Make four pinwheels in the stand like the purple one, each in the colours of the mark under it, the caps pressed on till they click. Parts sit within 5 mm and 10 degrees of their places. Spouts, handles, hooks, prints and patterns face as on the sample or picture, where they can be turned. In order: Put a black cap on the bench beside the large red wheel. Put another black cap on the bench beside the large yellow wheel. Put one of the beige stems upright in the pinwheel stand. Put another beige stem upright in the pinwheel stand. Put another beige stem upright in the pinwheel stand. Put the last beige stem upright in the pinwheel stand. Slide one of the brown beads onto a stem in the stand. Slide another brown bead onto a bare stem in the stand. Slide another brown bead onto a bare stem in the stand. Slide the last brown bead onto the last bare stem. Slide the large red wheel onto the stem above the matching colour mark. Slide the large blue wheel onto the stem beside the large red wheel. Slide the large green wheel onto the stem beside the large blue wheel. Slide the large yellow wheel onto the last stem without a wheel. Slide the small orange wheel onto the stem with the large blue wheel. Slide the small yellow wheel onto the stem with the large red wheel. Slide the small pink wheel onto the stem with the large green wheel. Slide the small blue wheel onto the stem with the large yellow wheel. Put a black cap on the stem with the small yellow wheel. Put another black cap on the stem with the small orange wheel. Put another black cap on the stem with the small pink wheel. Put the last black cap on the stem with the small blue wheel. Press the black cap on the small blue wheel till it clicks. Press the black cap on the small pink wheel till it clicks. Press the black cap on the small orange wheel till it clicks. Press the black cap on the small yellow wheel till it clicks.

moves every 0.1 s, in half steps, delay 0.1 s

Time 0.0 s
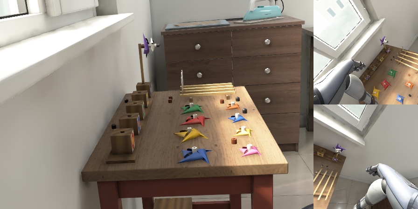C517 R559500628500600500408500539096t515488623i521606624m504606625r487607622l472604602e640490658 L540501523500600500592500461096t515512623i521394624m504394625r487393622l472396602e552479437

hold
B501500495
B504500481
R500500503 B509500463
R501502506 L499500507 B512499448
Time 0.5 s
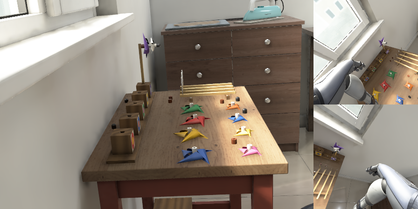C517 R562499632500600500410500543096t515488623i521606624m504606625r487607622l472604602e643490659 L539501527500600500590500457096t515512623i521394624m504394625r487393622l472396602e550479440

B514499439
R502502504 B515499438
B514499443
B511499452
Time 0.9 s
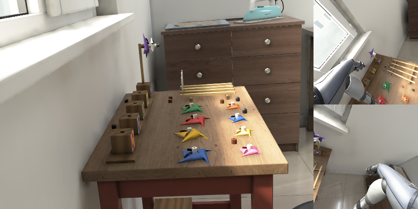C517 R578500652500600500419500559096t515488623i521606624m504606625r487607622l472604602e662490663 L537501554500600500581500442096t515512623i521394624m504394625r487393622l472396602e531479464

B508500467
L501500496 B504500485
R498498496 L499500494
hold
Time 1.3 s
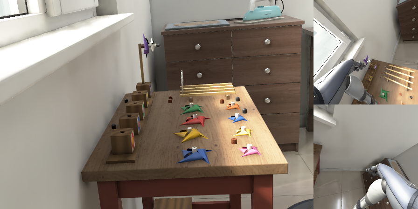C517 R587500660500600500424500565096t515488623i521606624m504606625r487607622l472604602e674490664 L537501566500600500576500435096t515512623i521394624m504394625r487393622l472396602e523479480

hold
hold
hold
hold
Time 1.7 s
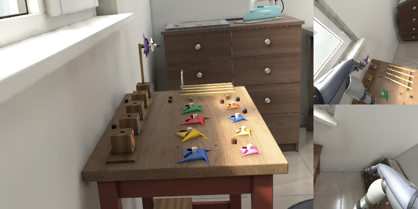C517 R587500659500600500424500565096t515488623i521606624m504606625r487607622l472604602e673490664 L537501565500600500576500435096t515512623i521394624m504394625r487393622l472396602e523479479

Li499500500m500513500r500505501
Li497500500m500539491r500528499l501515506
Li495500500m501557468r501560478l505546502
Li495500500m502547454r502559452l507563478
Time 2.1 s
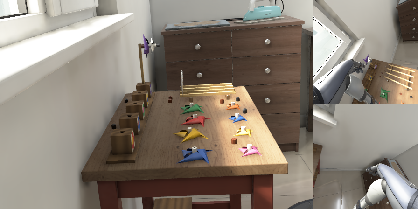C517 R586500659500600500424500565096t515488623i521606624m504606625r487607622l472604602e673490664 L537501565500600500576500435095t515512623i520394624m504410624r487402623l472399604e523479479

Lm502524459r503535447l506548454
Lr502509466l503520458
Lr500500488l500500479
Lm500500498l500498494
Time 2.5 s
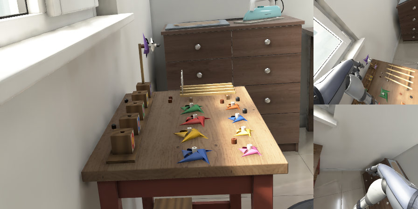C517 R586500659500600500424500565096t515488623i521606624m504606625r487607622l472604602e673490664 L537501565500600500576500435071t515512623i515395624m506457575r490460568l478462564e523479479

Lr500500499l500499497
Lr500500499l501500498
hold
Ll501501499
L497510497499504502500t500493502i500513502
L490532497496510507500t500488502i500517502l500500499
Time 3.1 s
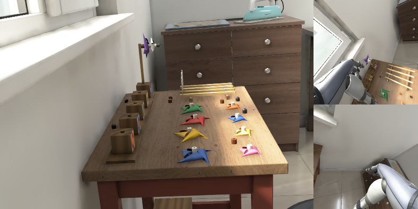C517 R587500659500600500424500565096t515488623i521606624m504606625r487607622l472604602e673490664 L537502565500600500576500435071t515512623i515395624m506457574r490460566l479461560e523479479

L483554496496516515500t500489501i500516501
L477574494495520519500t500489500i500511500
L474586491493524521500t500491500i500511500
L471590491493526521500t500490500i500511500
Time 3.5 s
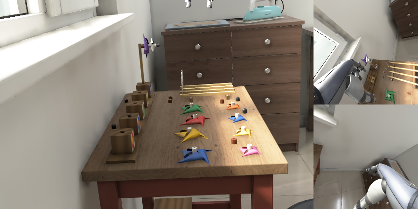C517 R587500659500600500424500565096t515488623i521606624m504606625r487607622l472604602e673490664 L532515564488599496566505425047t515498625i515415626m506457574r490460566l479461559e524484474

L471592491492526522500t500490500i500512500
L471592491492526522500t500491500i500512500
L469592493494528523500t500491500i500512500e517522467
L468594492494528523500t500491500i500506500e516518471
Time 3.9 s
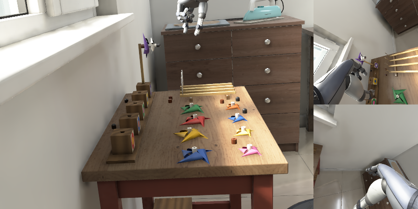C517 R587500659500600500424500565096t515488623i521606624m504606625r487607622l472604602e673490664 L525535562471596495549510413028t515487625i515429626m506457574r490460566l479461559e528491466

L468594492493526521500t500490500i500505500
L467596493493526521500t500489500
L464592494493524521500t500495499i501508498
L463584495495522519500t501480494i503521492m500500498r500499498l500500498
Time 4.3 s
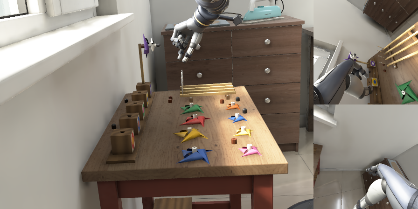C517 R587500659500600500424500565096t515488623i521606624m504606625r487607622l472604602e673490664 L517556560455589497528511405013t515475625i515436626m506457574r490460566l479461559e531496461

L468568497496518515500t500497500i500499500m500500501r500499500l501500500
L477544499498510509500m500500501
L484522500499504504500i498487504r500500501l500500501
L492510501
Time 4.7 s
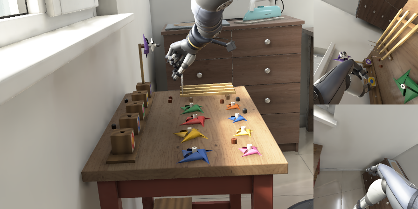C517 R586500659500600500424500565096t515488623i521606624m504606625r487607622l472604602e673490664 L510569560447585500517510402007t515469624i516438625m506457575r490459566l479461559e532501461

L497504500
hold
hold
hold
L478500505
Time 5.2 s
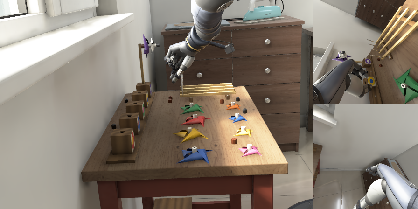C517 R586500659500600500424500565096t515488623i521606624m504606625r487607622l472604602e673490664 L510570560447585500516510402009t515471625i515436625m506457575r490459566l478461559e532501461

L453502510
L442502514e489490517
L438502516
L435500516
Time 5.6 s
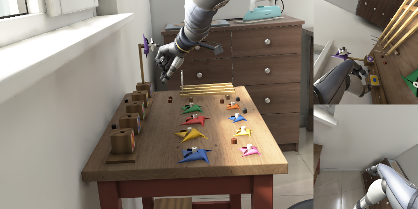C517 R586500659500600500424500565096t515488623i521606624m504606625r487607622l472604602e673490664 L501570562447585500516510402009t515471625i515436625m506457575r490459566l478461559e531501464

L435502513
L436500515
L438502516
L440508523
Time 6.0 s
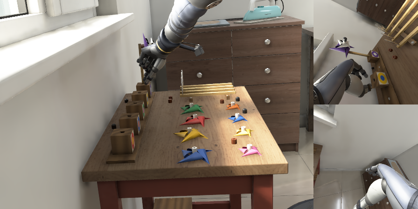C517 R587500659500600500424500565096t515488623i521606624m504606625r487607622l472604602e673490664 L487570565447585500516510402009t515471625i515436625m506457575r490459566l478461559e528500469

L445514529
L457522540
L469528547
L474532551
